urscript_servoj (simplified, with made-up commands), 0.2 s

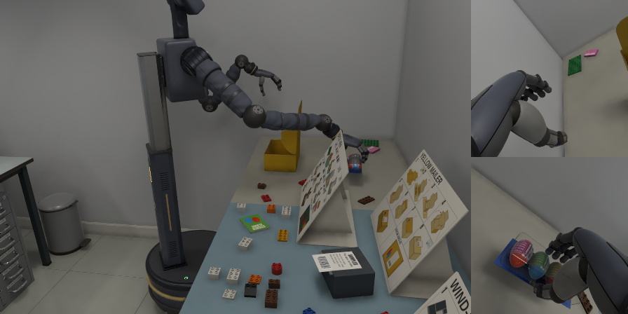R joints 35 41 -33 59 15 -43 51, 662 -507 95, 17 -10 -98, 83 -52 20, 52, tips 16 12 124, 21 79 125, 4 79 125, -13 79 121, -27 78 109. L joints 25 7 -25 125 6 -93 17, 523 70 313, 25 -7 -97, -93 25 -26, 72, tips 15 -4 125, 21 -91 125, 4 -91 125, -13 -91 122, -27 -93 108. Torso joints 829. Base. Camera -299 -1826 726, 28 89 -36, 95 -32 -5
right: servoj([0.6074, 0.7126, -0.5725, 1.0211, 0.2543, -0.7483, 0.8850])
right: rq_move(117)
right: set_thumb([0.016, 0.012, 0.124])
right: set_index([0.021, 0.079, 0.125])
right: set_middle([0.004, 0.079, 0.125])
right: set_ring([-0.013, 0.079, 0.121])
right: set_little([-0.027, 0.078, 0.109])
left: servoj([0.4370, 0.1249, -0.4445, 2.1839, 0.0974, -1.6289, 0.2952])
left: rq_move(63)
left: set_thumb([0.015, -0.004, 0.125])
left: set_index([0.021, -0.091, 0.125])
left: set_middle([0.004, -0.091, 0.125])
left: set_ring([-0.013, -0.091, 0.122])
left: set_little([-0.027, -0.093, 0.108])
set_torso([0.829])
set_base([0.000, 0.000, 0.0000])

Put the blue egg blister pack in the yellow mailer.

right: servoj([0.6066, 0.7170, -0.5710, 1.0283, 0.2622, -0.7548, 0.8801])
right: rq_move(157)
right: set_thumb([0.015, 0.031, 0.122])
right: set_index([0.021, 0.070, 0.124])
right: set_middle([0.004, 0.074, 0.124])
right: set_ring([-0.013, 0.077, 0.121])
right: set_little([-0.027, 0.076, 0.109])
left: set_thumb([0.015, -0.003, 0.125])
left: set_middle([0.004, -0.092, 0.125])
left: set_ring([-0.013, -0.092, 0.122])
set_base([0.000, 0.000, -0.0002])
